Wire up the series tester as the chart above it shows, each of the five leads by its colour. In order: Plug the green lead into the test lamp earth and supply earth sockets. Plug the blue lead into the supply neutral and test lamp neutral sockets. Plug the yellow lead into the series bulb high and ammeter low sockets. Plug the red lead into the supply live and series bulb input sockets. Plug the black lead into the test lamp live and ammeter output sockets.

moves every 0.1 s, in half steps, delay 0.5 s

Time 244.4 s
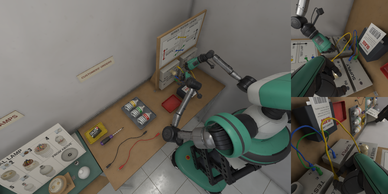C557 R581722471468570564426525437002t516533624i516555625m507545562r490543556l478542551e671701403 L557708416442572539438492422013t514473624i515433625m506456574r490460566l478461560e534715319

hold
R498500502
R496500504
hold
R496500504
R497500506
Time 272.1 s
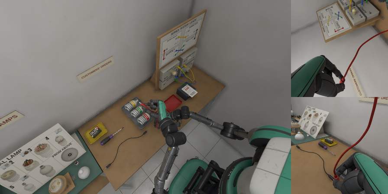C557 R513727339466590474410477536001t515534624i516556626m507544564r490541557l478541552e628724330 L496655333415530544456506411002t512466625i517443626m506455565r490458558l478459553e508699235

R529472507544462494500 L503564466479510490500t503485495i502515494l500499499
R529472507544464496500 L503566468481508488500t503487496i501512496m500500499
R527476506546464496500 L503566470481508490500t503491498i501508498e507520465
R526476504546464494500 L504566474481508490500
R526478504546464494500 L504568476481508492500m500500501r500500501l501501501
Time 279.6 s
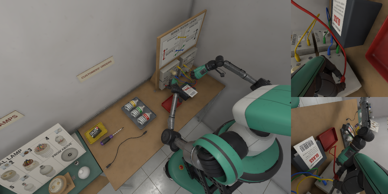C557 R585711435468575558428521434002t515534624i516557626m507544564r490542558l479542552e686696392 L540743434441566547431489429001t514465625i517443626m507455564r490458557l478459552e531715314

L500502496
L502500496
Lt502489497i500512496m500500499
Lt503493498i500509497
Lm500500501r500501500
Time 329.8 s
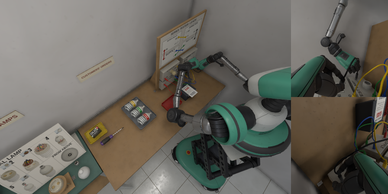C557 R614740492483561577436553444008t515530624i516561625m507544574r490540566l479539559e683707404 L587710457504575567405524479001t511465625i517443626m506456565r490458558l479459553e543713350

R486496517i497507503 L496502504500500498500
Ri496509503
R488496519i496510503 L496504504t503491498i500508498
R490494521i496512503
R490492521i495513503
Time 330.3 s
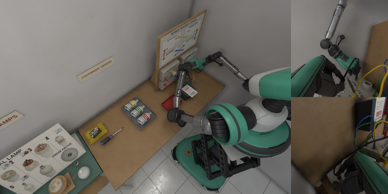C557 R613740493484562577436553444006t515530624i517557623m507544574r490540566l479539559e682705405 L588710457504574567405524479001t511465625i517443626m506456565r490458558l479459553e543713350

R486492519i495514503
R482494518i495514503
Ri495514503
Ri495515503
hold
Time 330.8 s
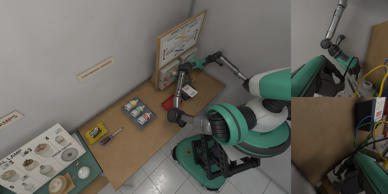C557 R614739493483562577436553444007t515530624i516559624m507544574r490540566l479539559e682705405 L588710456504574567405524479001t512465625i516442626m506456565r490458558l479459553e543713349

Ri494516503
Ri494516503
Ri494516502
R481500512
R479500510
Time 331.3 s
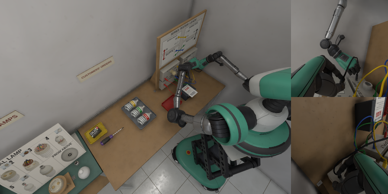C557 R614739493484562577436553444007t515530624i516560624m507544574r490540566l479539559e682705405 L588710457504574567405524479001t512465625i516442626m506456565r490458558l479459553e543713350

R479500510i495511501 Lt502492498i502509497
R479500510
Ri495512501
hold
hold
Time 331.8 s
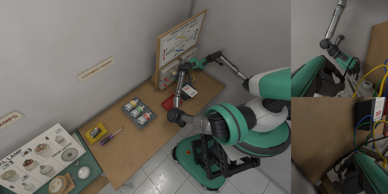C557 R613739493483561577436553444010t515530624i515565626m507544574r490540566l479539559e682705405 L588710457504574567405524479001t512465625i516442626m506456565r490458558l479459553e543713349

R490498501t500497500i495517500
R499498490
R508496479t500497500i496513499
R519488468i501494499
R534474451500506504500i502488499 Lt501492497
R542470438499508506500
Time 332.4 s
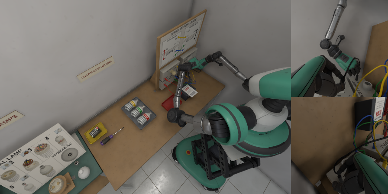C557 R613739493483561577436553444009t515530624i515564626m507544574r490540566l479539559e682705405 L588710457504574567405524479001t512465625i517443626m506456565r490458558l479459553e543713349

R530478453498506504500i501494500
R512490479
R500498498500502500500
hold
hold
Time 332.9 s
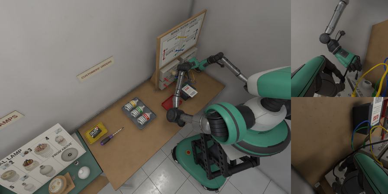C557 R616736485484560578434552446016t515526624i514571626m507544574r490540566l479539559e692712400 L587710457505574567405525479001t512465625i517443626m506456565r490458558l479459553e543713349

hold
Re487508493
Re466520483
Re449528475
Re443528471
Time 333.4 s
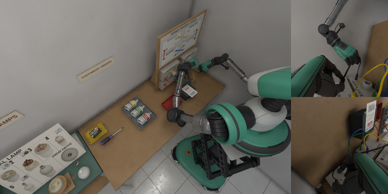C557 R619734481485560578432551447014t515526624i515568626m507544574r490540566l479539559e694714398 L587710457505574567405525479001t511465624i517443626m506456565r490458558l479459553e543713349

R500500500e441522471
Re447516475
R500500500
hold
hold
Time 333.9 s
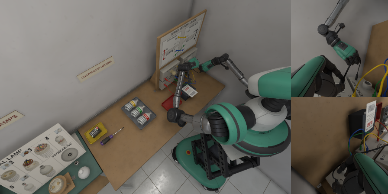C557 R619734481484560578432551447014t515526624i515568626m507544574r490540566l479539559e686718394 L587710457505574567405525479001t511465624i517443626m506456565r490458558l479459553e543713350

R532480473499518510500e538520478
R561460446498536522500e581534460
R580450430497546530500e604536448
R578450433495546533500e583532440
R578452435495546533500
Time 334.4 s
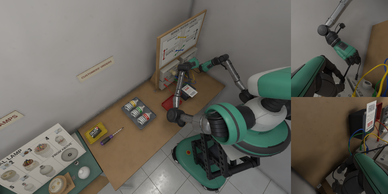C557 R619734481484560578432551447014t515526624i515567626m507544574r490540566l479539559e679720391 L587710457505574567405525479001t511465624i517443626m506456565r490458558l479459553e543713350

R577454437495548531500 L500500502
R577454439495548531500 L513506511500494502500
R575456441495546529500e505526425 L530512523502486504500
R562464454496536522500e500518440 L558524543502472504500t503491498i501509497
R545476468497526516500e511508463 L578532561505462506500t503489497i501510496m500500499r500500499l500500499
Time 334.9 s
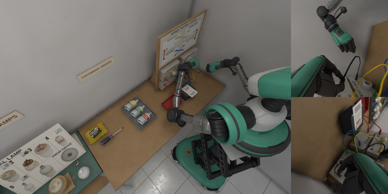C557 R635725468496560580410533470014t515526624i515568626m507544574r490540566l479539559e698728378 L587710457505574567405525479001t511465624i517443626m506456565r490458558l479459553e543713349

R523486484499514508500e517502484 L593538572505456506500t503488497i501512496r500500498e585512548
L595540578505454508500t503486496i502513495m500499498l500499498e584496557
L594536580507454507500t503485496i502514495e580476563
R500500500 L582534579507458507500t503484495i503516494r499499499e586468562
L543522570506470503500e569468548
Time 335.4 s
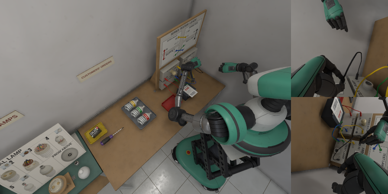C557 R652715454509564577401510503014t515526624i515567626m507544574r490540566l479539559e701733362 L594713463495574567408523467001t512465624i517443626m506456565r490458558l479459553e551715354

L502510562504484502500i502515494
L476502546t504484495
L476500528
L485500511t505486496i502513496
L494498505t504490497i501508497
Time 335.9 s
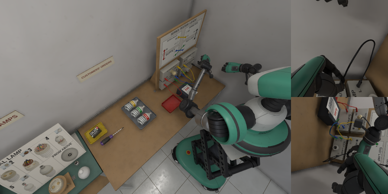C557 R654714453510564576401508507014t515526624i515567626m507544574r490540566l479539559e702733362 L615723482466571562425519437001t511465625i517444626m506455563r490457556l478458551e571710369

Lt504492498i501507498
Lm500500501r500501501l500501501
hold
Lm500501502
hold
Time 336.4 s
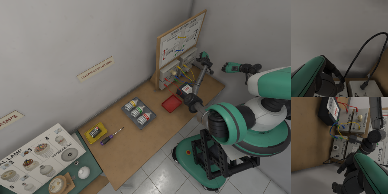C557 R654714453510564576401508507014t515526624i515567626m507544574r490540566l479539559e702733361 L611724491463570562427520434001t511465624i516444626m506455563r489457556l478458551e572706372

R498500500
hold
hold
hold
R500498498 L498502502502496502500
